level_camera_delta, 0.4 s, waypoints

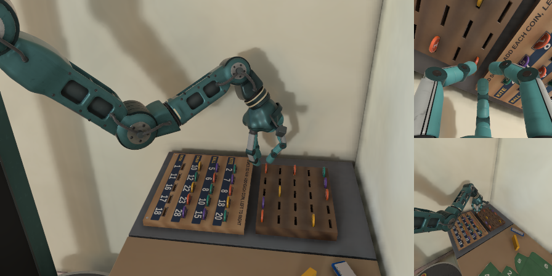R 120 557 881, 0 100 -1, -99 0 17, 22, tips 0 -20 153, 17 10 152, -16 9 152. Base. Camera 628, -2 49 87, 100 4 0

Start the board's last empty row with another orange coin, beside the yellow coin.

R510506508501500500499t500500500i500500500m500500500 B500500500
